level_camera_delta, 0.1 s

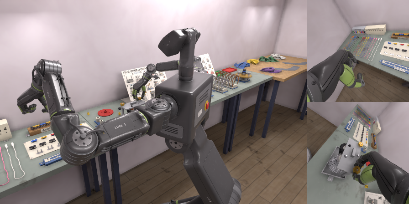R -101 614 1400, -1 100 0, -88 -1 -48, 21, tips 15 30 124, 24 67 125, 6 66 125, -10 40 65, -22 39 58. L -456 393 751, 0 98 18, 100 0 0, 23, tips 17 -20 107, 16 -73 108, 6 -44 74, -10 -40 66, -22 -39 60. Base. Camera 769, 0 42 91, 100 1 0

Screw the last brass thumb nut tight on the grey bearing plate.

R500500500500500500485t501514496i499493498m500491497r500500496l501501497 L500500500500500500501t500500500i500500500m500500500l501500499 B500500500
